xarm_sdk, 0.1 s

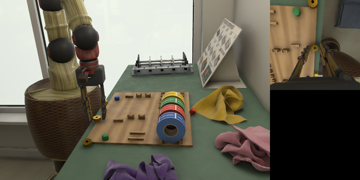R 322 -324 37, 0 0 -100, -99 -17 0, 40. Camera 690 -1101 450, -25 90 -36, 97 24 -7
arm.set_servo_cartesian([321.6, -323.5, 37.4, 180.0, 0.1, -80.3])
arm.set_gripper_position(260)

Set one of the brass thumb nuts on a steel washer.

arm.set_servo_cartesian([321.3, -323.7, 31.7, 180.0, -0.1, -80.4])
